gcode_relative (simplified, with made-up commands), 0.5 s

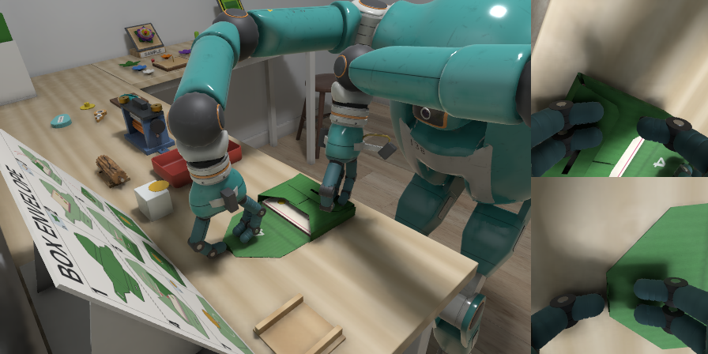R 599 -98 7, -11 0 -99, -99 4 11, 23, tips 0 -21 130, 12 19 131, -12 19 131. L 429 -31 31, 30 7 -95, 86 40 31, 26, tips 0 23 130, 12 -21 131, -12 -21 131. Base. Camera 844 329 436, -52 -68 -53, -77 64 -7

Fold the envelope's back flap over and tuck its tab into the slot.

T1 G91 G1 X6.2 Y-2.1 Z-3.5 A-0.4 B-2.5 C-0.2 S13.0
T1 M100 (thumb) 0.0 5.2 -0.1
T1 M100 (index) 0.0 -4.8 0.7
T1 M100 (middle) 0.0 -5.6 0.1
T2 G91 G1 X0.0 Y0.0 Z0.0 A0.0 B0.0 C0.0 S29.0
